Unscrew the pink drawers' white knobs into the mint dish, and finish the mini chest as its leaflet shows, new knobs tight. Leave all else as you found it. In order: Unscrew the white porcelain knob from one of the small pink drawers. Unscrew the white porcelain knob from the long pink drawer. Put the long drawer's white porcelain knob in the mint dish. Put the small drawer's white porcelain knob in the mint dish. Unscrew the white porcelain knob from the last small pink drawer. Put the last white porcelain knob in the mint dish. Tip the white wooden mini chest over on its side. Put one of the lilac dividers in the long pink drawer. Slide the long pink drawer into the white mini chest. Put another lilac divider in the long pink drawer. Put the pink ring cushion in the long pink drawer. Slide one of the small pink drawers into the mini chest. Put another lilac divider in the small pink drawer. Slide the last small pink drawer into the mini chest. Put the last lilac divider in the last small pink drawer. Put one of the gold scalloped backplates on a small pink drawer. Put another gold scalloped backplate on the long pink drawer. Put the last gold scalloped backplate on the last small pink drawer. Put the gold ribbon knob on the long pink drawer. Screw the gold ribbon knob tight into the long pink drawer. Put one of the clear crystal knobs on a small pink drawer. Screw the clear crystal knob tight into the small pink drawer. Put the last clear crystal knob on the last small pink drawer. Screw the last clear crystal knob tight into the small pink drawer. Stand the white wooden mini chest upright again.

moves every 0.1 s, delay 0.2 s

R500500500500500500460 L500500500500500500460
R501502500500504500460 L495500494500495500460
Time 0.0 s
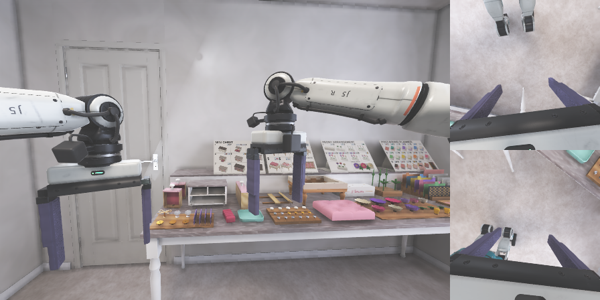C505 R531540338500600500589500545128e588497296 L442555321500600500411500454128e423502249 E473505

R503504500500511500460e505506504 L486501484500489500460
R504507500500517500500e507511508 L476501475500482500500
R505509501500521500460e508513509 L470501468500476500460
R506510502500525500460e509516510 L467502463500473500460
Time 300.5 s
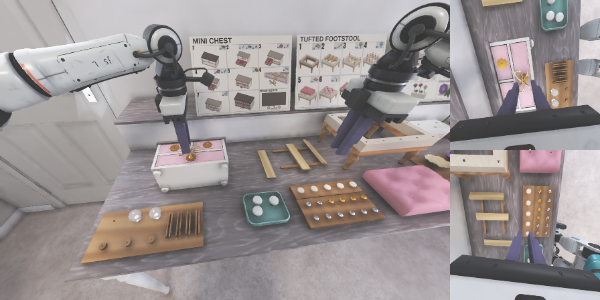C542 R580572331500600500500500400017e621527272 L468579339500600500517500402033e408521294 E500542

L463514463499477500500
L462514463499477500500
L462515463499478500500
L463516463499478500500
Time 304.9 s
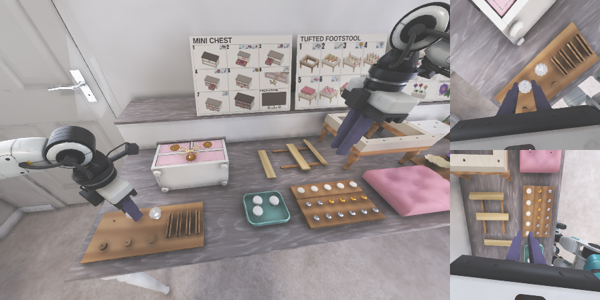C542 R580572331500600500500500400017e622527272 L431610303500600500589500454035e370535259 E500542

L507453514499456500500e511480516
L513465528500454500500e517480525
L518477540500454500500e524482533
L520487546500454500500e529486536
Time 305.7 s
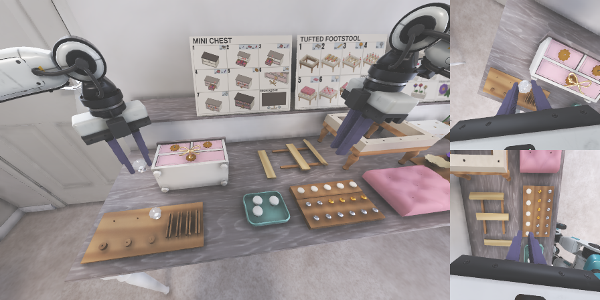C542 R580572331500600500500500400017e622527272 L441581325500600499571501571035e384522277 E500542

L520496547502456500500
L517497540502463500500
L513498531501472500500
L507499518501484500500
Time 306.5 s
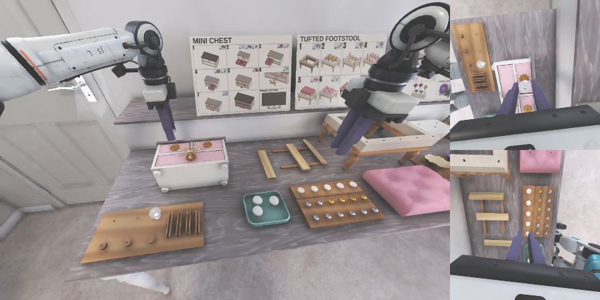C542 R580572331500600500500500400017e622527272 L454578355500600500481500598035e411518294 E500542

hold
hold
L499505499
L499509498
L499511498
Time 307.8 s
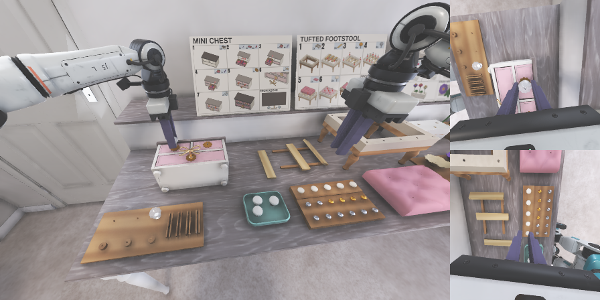C542 R580572331500600500500500400017e622527272 L453586355500600500482500598035e409521294 E500542

L499504500
hold
hold
L500504500500523500500
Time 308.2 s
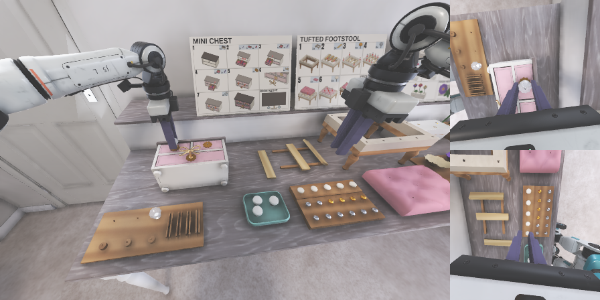C542 R580572331500600500500500400017e622527273 L454587355500600500482500598035e409522295 E500542

L500504500500546500500
L499504500500554500500
L499504501500551500500
L499504501500531501500
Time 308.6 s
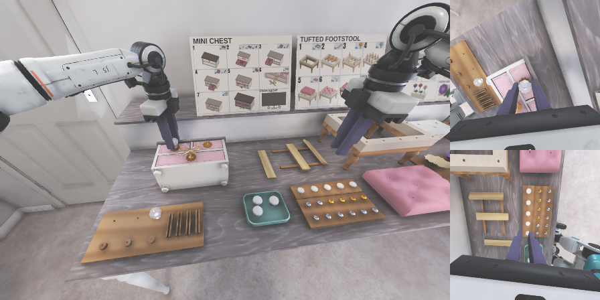C542 R580572331500600500500500400017e622527273 L454587355500600500526500596035e409523295 E500542

L499504500500511501500
hold
hold
L499498501
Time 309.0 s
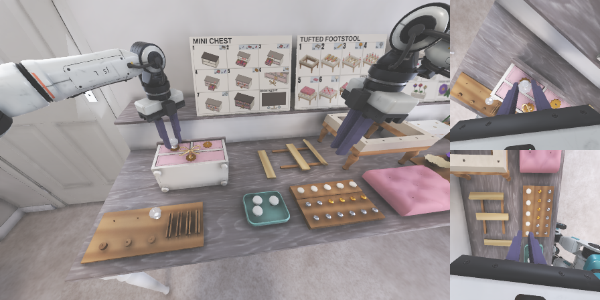C542 R580572331500600500500500400017e622527273 L454587355500600500561500579035e409524295 E500542

L500494501
L500493500500500500500
hold
hold
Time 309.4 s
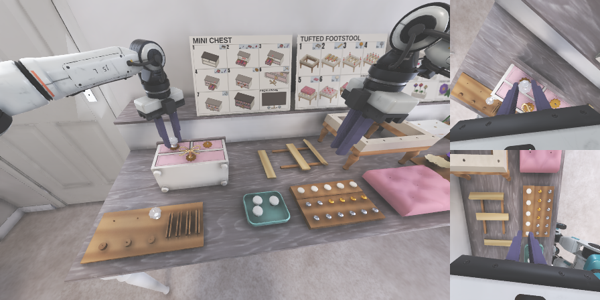C542 R580572331500600500500500400017e622527272 L454586355500600500561500579035e409523295 E500542

hold
hold
L500502500
L500504500
L500505500
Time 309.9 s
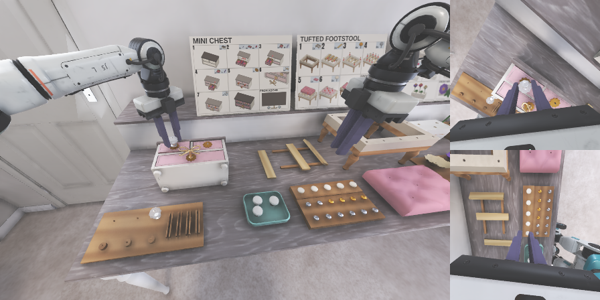C542 R580572331500600500500500400017e622527272 L454585355500600500561500579035e409523295 E500542

L500504500
L500503500
L500504500500504500500
L500504500500523500500
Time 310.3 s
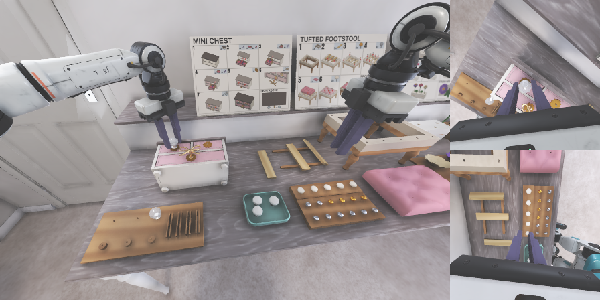C542 R580572331500600500500500400017e622527272 L454587355500600500561500579035e409524295 E500542

L499504500500543500500
L499504501500552500500
L500504501500554500500e501501501
L500504500500554501500
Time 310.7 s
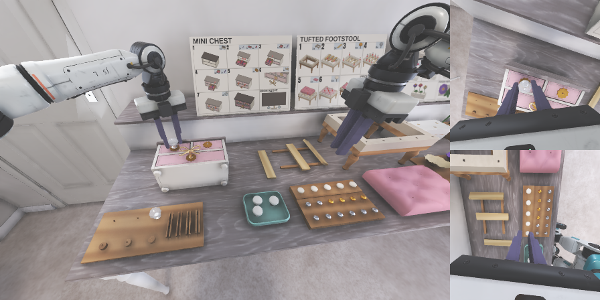C542 R580572331500600500500500400017e622527273 L454587355500600501589500546035e408524295 E500542

L500504500500554501500
L499504501499554500500
L499504501500554501500
L500504500500554501500
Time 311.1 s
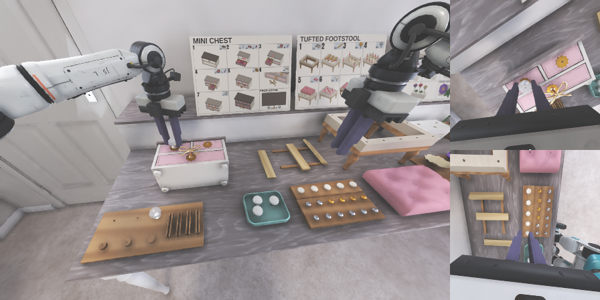C542 R580572331500600500500500400017e622527273 L454587355500600500594500466035e408525295 E500542

L500504500500554501500
L500504501500555501500
L500504501500555501500
L500504500500554500500
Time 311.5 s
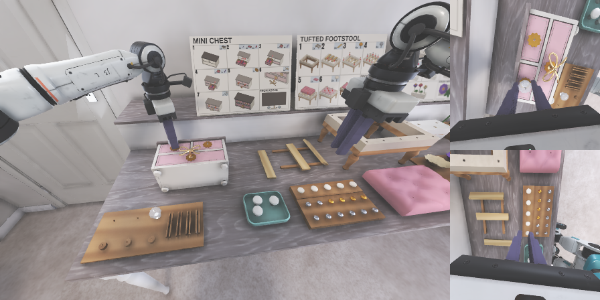C542 R580572331500600500500500400017e622527273 L454587355500600500538500408035e408526295 E500542

L500504500500554500500
L500504500500554500500
L500504500500554500500e499501500
L500504500500554500500e499501500
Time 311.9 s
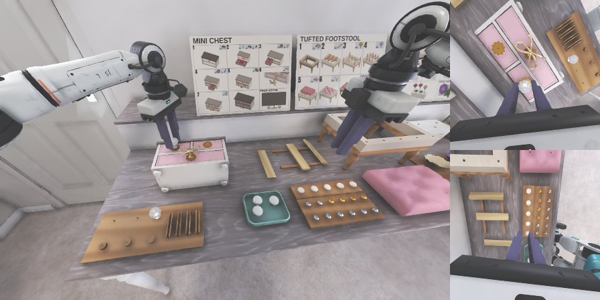C542 R580572331500600500500500400017e622527273 L453587355500600500458500409035e409527296 E500542

L500504500500554500500e499503500
L500504500500554500500e499503500
L500504500500554500500e499503500
L500504500500554500500e499503500
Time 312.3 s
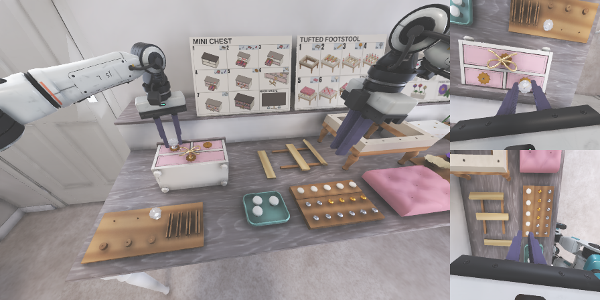C542 R580573331500600500500500400017e622527272 L453587355500600500405500469035e409528296 E500542

L500504500500551500500e499503500
L500504499500532500500e499502500
hold
hold
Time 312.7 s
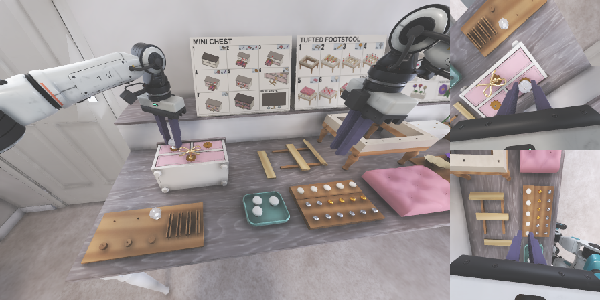C542 R580573331500600500500500400017e622527272 L454587355500600500410500543035e408529296 E500542

hold
L500500500
hold
hold
hold
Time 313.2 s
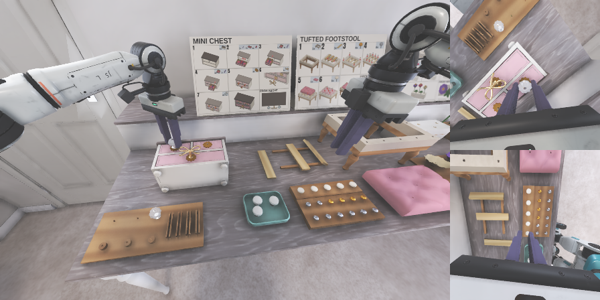C542 R580572331500600500500500400017e622527272 L454587355500600501411500546035e408528295 E500542

L500500500500500500510
hold
hold
hold
L500500500500499500500
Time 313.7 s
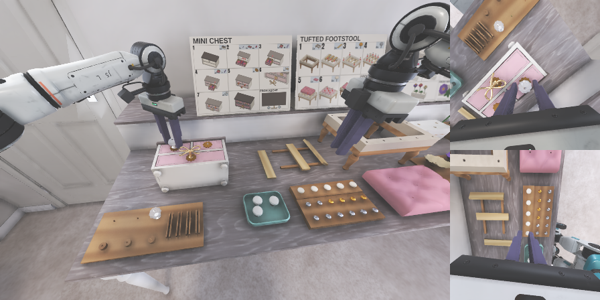C542 R580572331500600500500500400017e622527272 L454587355500600500411500546045e408528295 E500542

L500502500500482500500
L500504500500460500500
L499504500500448500500
L499501500500446500500
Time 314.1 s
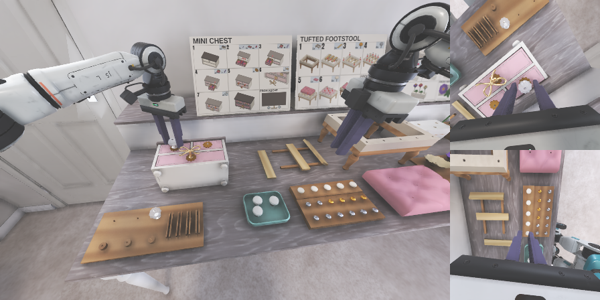C542 R580572331500600500500500400017e622527272 L454588355500600500404500527045e408528295 E500542

L500500499500446500500
L501500499500446499500
L500500500500446499500
L499500500500446500500
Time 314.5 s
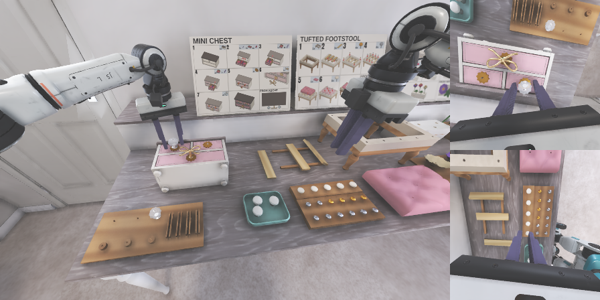C542 R580572331500600500500500400017e622527272 L454588355499600500415500447045e408528295 E500542

L500500500500446500500
L501500500500446500500e500496499
L500500500500446500500
L500500500500446500500
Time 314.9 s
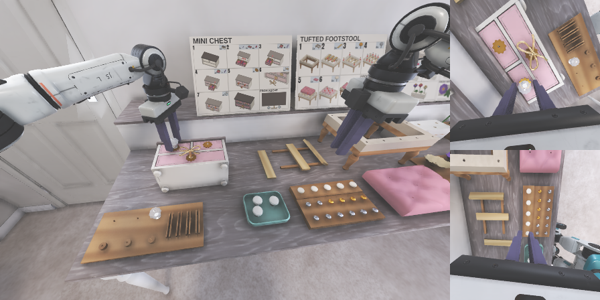C542 R580572331500600500500500400017e622527272 L453588355500600500482500402045e408528295 E500542

L500500500500446500500
L500500501501446500500
L500500500501446500500
L500500500500446500500
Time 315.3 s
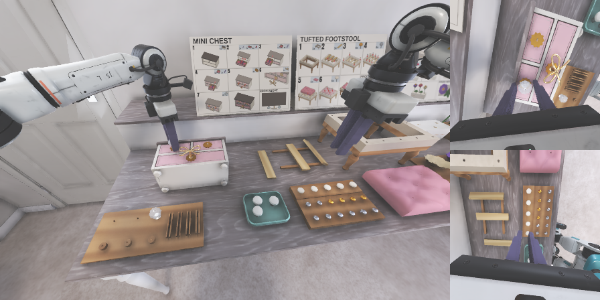C542 R580572331500600500500500400017e622527272 L453588355500600500561500421045e409527295 E500542

L500500500500446500500e500496499
L500500500500445500500
L500500500500445500500
L500500500500446500500
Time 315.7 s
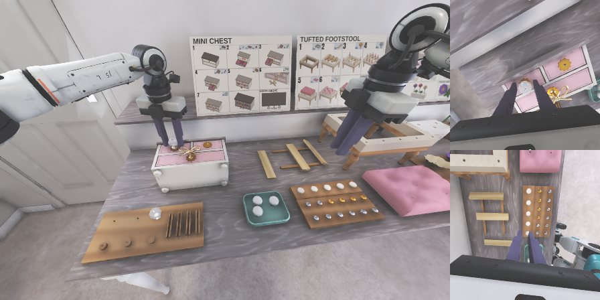C542 R580573331500600500500500400017e622527272 L453589355500600500600500492045e409526295 E500542

L500500500501446500500
L500499500501446500500
L500500500500446500500e501494499
L500500500500448500500
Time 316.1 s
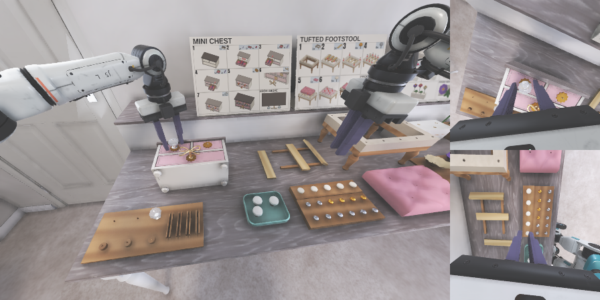C542 R580573331500600500500500400017e622527272 L453588355500600500572500569045e408525295 E500542

L500500500500465500500
L500500500500487500500
L500500500
L500500500500500500460
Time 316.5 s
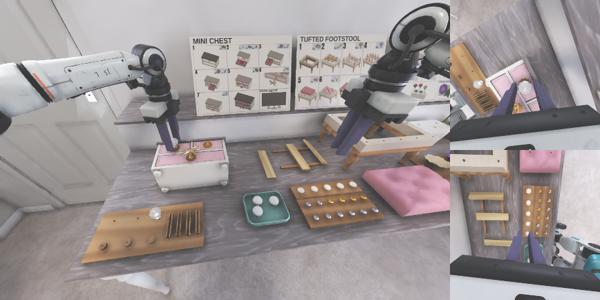C542 R580572331500600500500500400017e622527272 L453588355500600500518500598045e409523295 E500542

L500500500500500500460
L500500500500500500460
L500500500500500500460
L500500500500502500500
L500500500500519500500
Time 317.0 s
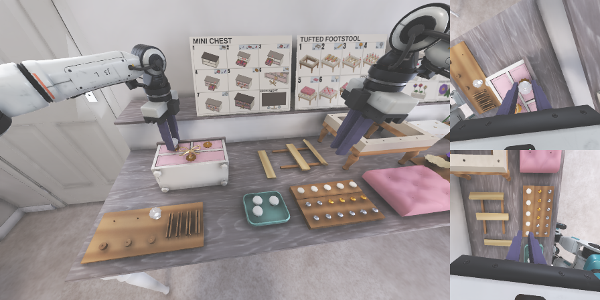C542 R580572331500600500500500400017e622527272 L453588355499600500517500599035e409523295 E500542

L500500500499541500500
L500500500499552500500
L500500499500554500500
L500500499500554500500
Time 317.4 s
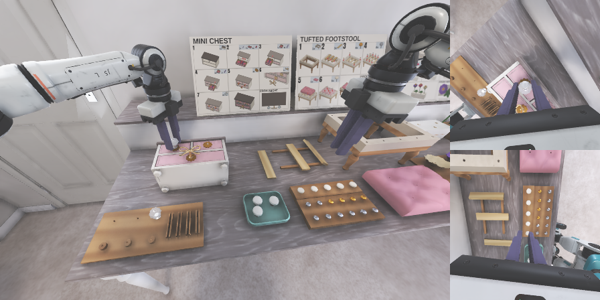C542 R580572331500600500500500400017e622527272 L453588355500600500547500588035e409524295 E500542

L500500500500554500500
L500500500499554500500
L500500500500554500500
L500500500500554501500
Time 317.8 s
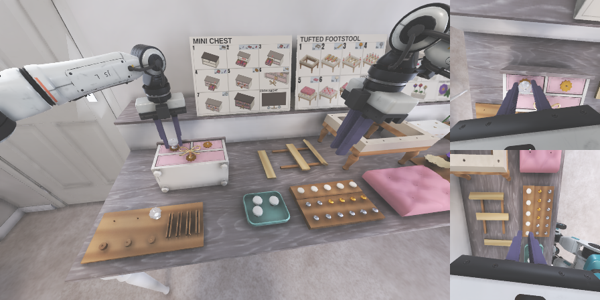C542 R580572331500600500500500400017e622527272 L454588355500600500597500524035e408526295 E500542

L500500500500554501500
L499500500500554501500
L499500500500554500500
L499500500500554500500e500498500
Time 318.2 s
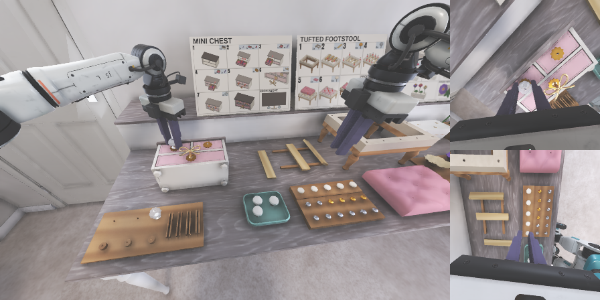C542 R580572331500600500500500400017e622527272 L454588355500600500583500444035e408527295 E500542

L499500500500554501500
L499500500500554501500
L499500500500554500500
L499500500500554500500
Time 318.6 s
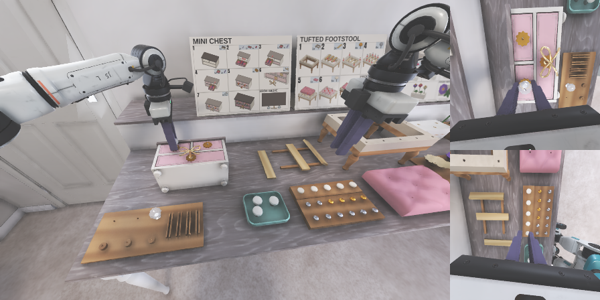C542 R580573331500600500500500400017e622527272 L454588355500600500514500401035e408527295 E500542

L499500501500554500500
L500500501500554500500
L500500500500554500500
L500500500500554500500
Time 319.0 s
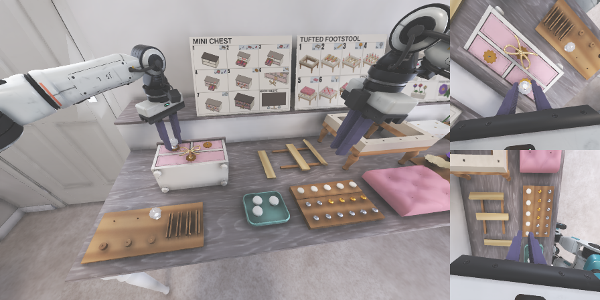C542 R580573331500600500500500400017e622527272 L453588355500600500436500423035e408528295 E500542

L500500500500554500500
L500500500500554500500
L500500500500553500500
L500500500500536500500
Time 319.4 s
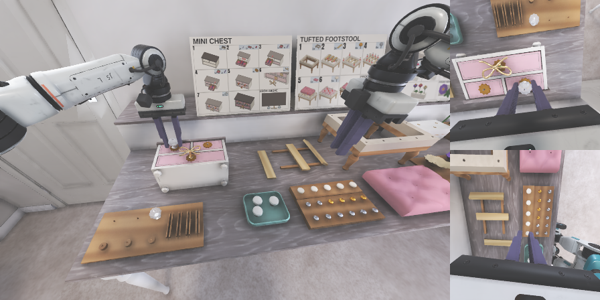C542 R580573331500600500500500400017e622527272 L453588355500600500400500496035e408529296 E500542

L500500500500514500500
hold
hold
L500500500500499500510
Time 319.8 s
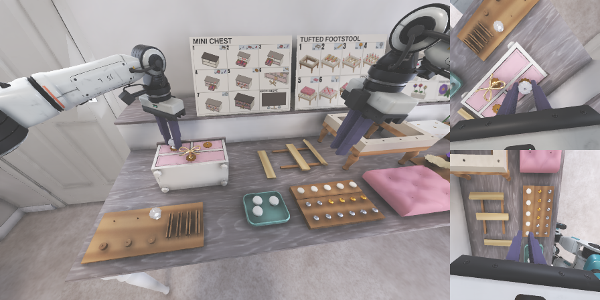C542 R580573331500600500500500400017e622527272 L453588355500600500412500547035e408530296 E500542

hold
hold
hold
hold
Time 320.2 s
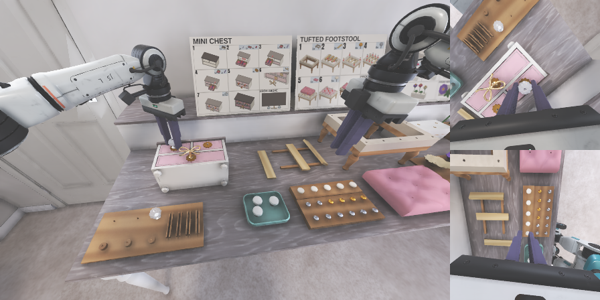C542 R580573331500600500500500400017e622527272 L453588355500600500412500547035e408530296 E500542

hold
L500500500500492500500
L500500500500470500500
L500500500500452500500e500494499
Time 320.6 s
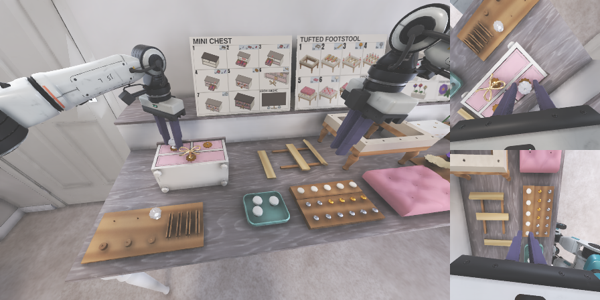C542 R580573331500600500500500400017e622527272 L453588355500600500411500545045e408530296 E500542

L500500500500447500500
L500499500501446500500
L501500500500446500500
L500500500500446500500
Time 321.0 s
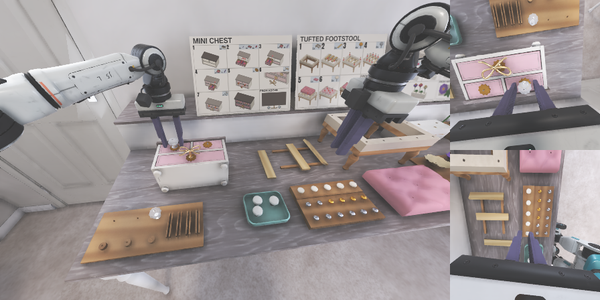C542 R580572331500600500500500400017e622527272 L453588355500600500403500476045e408528295 E500542

L500500500500446500500
L500500500500446500500
L500500500500446500500
L500500500501446500500
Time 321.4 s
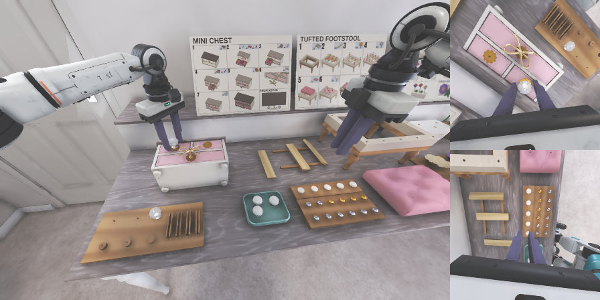C542 R580572331500600500500500400017e622527272 L453588355499600500453500412045e409528295 E500542

L500500500501446500500
L500500500500446499500
L500500500500446499500
L500500500500446500500
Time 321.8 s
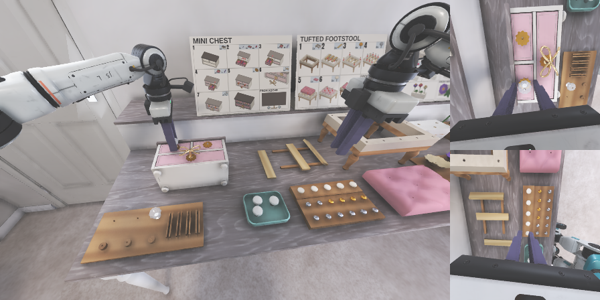C542 R580572331500600500500500400017e622527272 L454588355499600500534500406045e409527295 E500542

L500500500500446500500
L500500500500446500500e500494499
L500500500500446500500
L500500500500446500500
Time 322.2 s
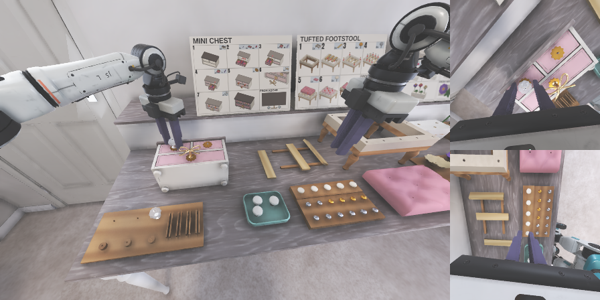C542 R580572331500600500500500400017e622527272 L453588355500600500592500462045e408527295 E500542

L500500500500446500500
L500500500500446500500
L500500500500446500500
L500500500500446500500
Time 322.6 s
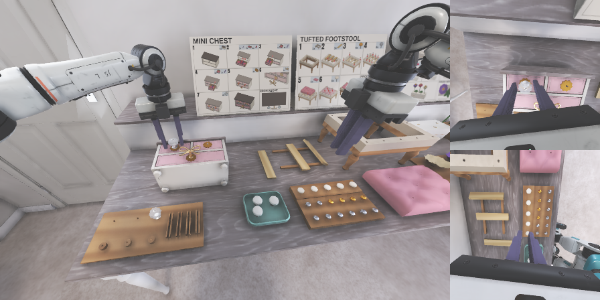C542 R580572331500600500500500400017e622527272 L453588355500600500590500543045e408525295 E500542

L500500500500445500500
L500500500500454501500
L500500500500476501500
hold
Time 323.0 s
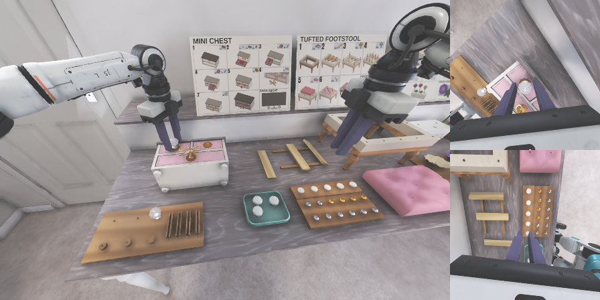C542 R580572331500600500500500400017e622527272 L453588355500600500529500596045e408524295 E500542

hold
L500500500500500500460
L500500500500500500460
L500500500500501500460
hold
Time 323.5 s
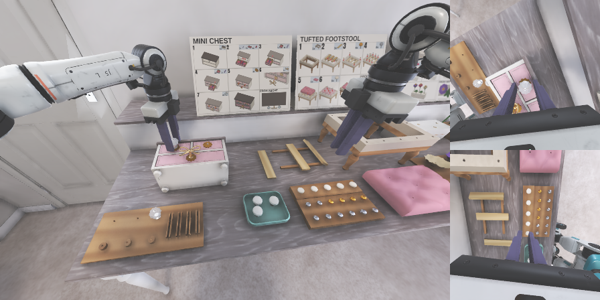C542 R580572331500600500500500400017e622527272 L454588355499600500517500599045e409524295 E500542

L500500499500500500490
L500500500500500500490
L500500500500508500490
L500500500500530500500
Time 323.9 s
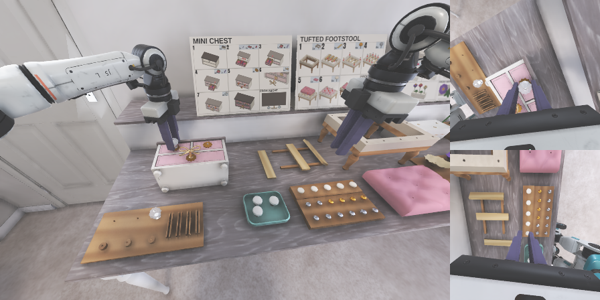C542 R580572331500600500500500400017e622527272 L454588355499600500517500598035e409524295 E500542

L500500500500548500500
L500500500500553500500
L500500500500554500500
L500500500500554500500
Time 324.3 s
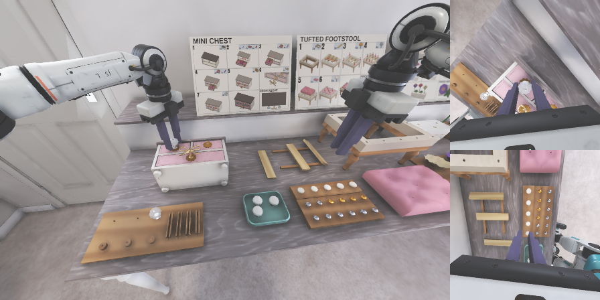C542 R580572331500600500500500400017e622527272 L454588355499600500556500583035e409525295 E500542

L500500500500554500500e500499500
L500500500499554500500
L500500500499554500500
L500500500500554500500
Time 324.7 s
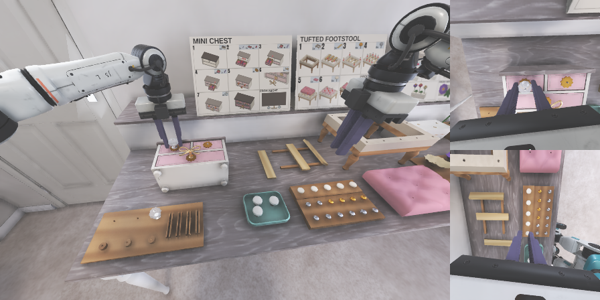C542 R580572331500600500500500400017e622527272 L454588355500600501599500514035e408525295 E500542

L500500499500554500500
L500500499500554500500
L500500500500554500500
L500499500500554500500
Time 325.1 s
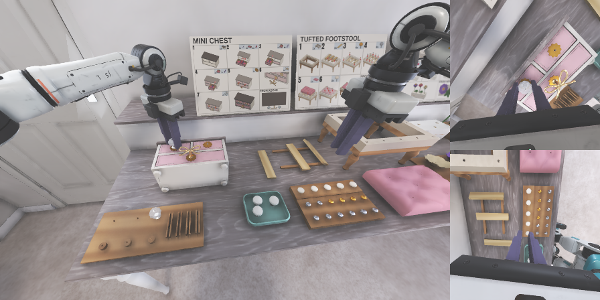C542 R580572331500600500500500400017e622527272 L454588355500600500577500436035e408527295 E500542

L500499500500554500500
L500500500500554501500
L500500500500554501500
L500499500499555500500
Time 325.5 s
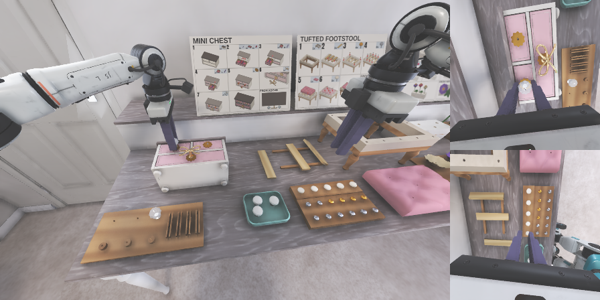C542 R580572331500600500500500400017e622527272 L454588355500600500504500400035e408528295 E500542

L499500500499555500500
L499500500500554500500e500498500
L500500500500554500500
L500499500500554501500
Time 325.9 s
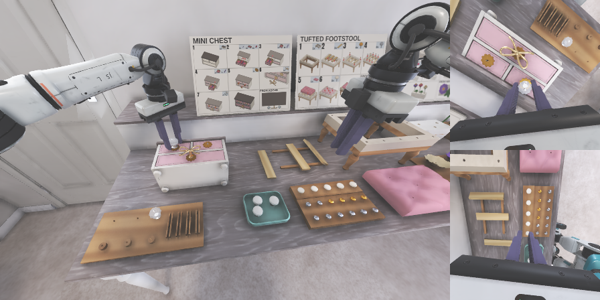C542 R580572331500600500500500400017e622527272 L454588355500600500428500430035e408529295 E500542

L500499500500554501500
L500500500500554500500
L500500500500545500500
L499499500500524500500
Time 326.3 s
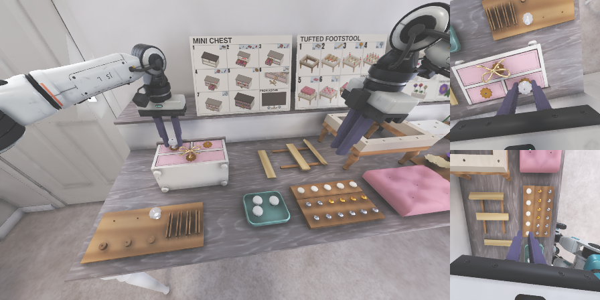C542 R580572331500600500500500400017e622527272 L454588355500600500400500507035e408529295 E500542

hold
hold
hold
hold
